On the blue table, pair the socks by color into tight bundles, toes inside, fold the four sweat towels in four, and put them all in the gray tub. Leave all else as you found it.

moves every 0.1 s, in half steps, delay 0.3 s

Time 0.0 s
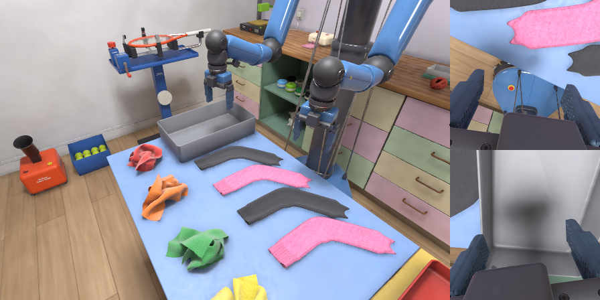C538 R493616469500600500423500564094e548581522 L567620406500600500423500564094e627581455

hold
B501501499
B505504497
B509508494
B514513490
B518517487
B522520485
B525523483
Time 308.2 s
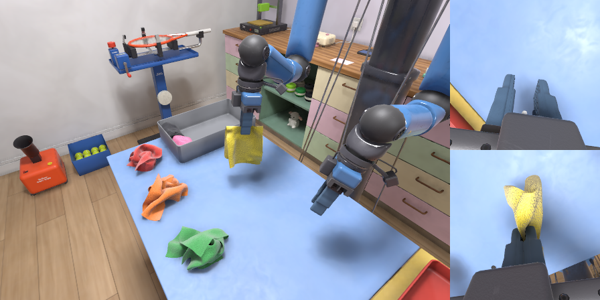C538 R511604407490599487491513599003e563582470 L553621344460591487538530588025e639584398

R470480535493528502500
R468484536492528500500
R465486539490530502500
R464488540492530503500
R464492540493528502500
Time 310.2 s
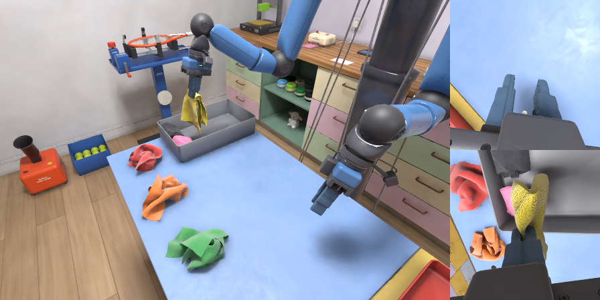C538 R468604458483598488580521556003e550580480 L553621344460591487538530588025e639584398

R490546516507502490500
R495524509
hold
hold
hold
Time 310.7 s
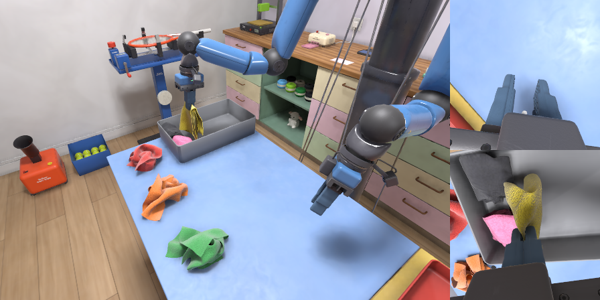C538 R464616462491599494582511556003e545579480 L552621344460591487538530588025e639584398

hold
R500500500
hold
hold
hold
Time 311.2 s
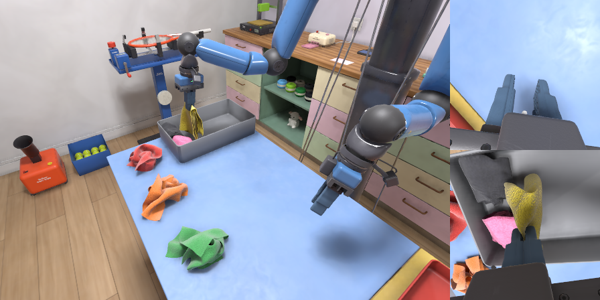C538 R464616462491599494582511556003e545579480 L553621344460591487538530588025e639584398

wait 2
R499508499500502500500
R497518497
R494526497
R493528496499500501500
R494528497499502504500
R499528499497502506500
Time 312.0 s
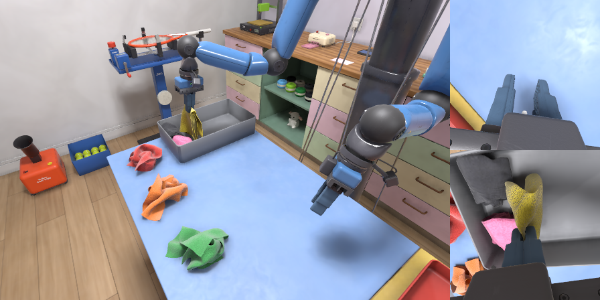C538 R463621461491599494582511556003e545579480 L553621344460591487538530588025e639584398

R506522503496500507500
R514520508493500510500
R522518515490500513500
R527516518489500517500
R527516518489502517500
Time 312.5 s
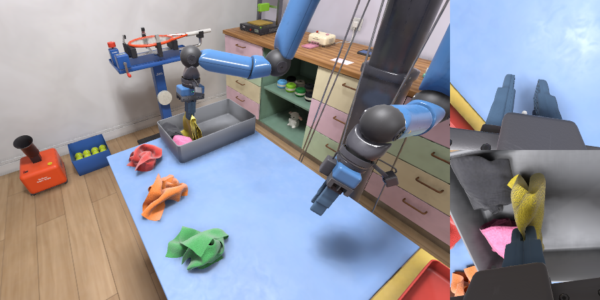C538 R464627462485598490582518555003e551581481 L552621344460591487538530588025e639584398

R527518518492500514500
R526518516492500514500
R524520515490500513500
R523520514492500511500
R522520515493500510500
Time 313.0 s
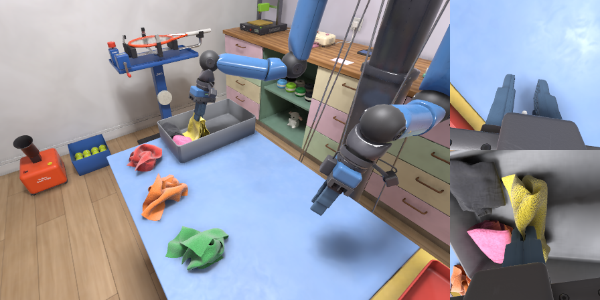C538 R472632467470593480578536552003e568584485 L553621344460591487538530588025e639584398

R522524515493500510500
R520524514493500510500
R521524512495500509500
R520526514495500509500
R519526512496500507500
